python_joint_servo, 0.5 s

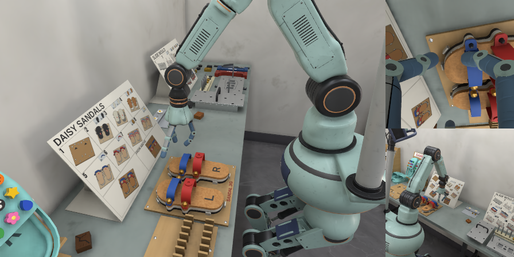R joints -7 21 113 5 34 -138, 422 69 85, 2 7 -100, -76 65 3, 92, tips 0 -25 146, 22 12 147, -96 56 128. Torso joints 203. Base. Camera 201 724 587, 21 -81 -54, -97 -24 -1
arm.servo_j([-0.115, 0.372, 1.979, 0.091, 0.586, -2.401])
arm.gripper.move(0.092)
arm.move_thumb(0.000, -0.025, 0.146)
arm.move_index(0.022, 0.012, 0.147)
arm.move_middle(-0.096, 0.056, 0.128)
torso.move(0.203)
base.move(0.000, 0.000, 0.000)

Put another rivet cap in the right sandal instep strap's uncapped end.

arm.servo_j([0.158, 0.405, 1.917, 0.155, 0.630, -2.545])
arm.move_thumb(0.000, -0.026, 0.146)
arm.move_index(0.022, 0.012, 0.146)
arm.move_middle(-0.097, 0.057, 0.126)
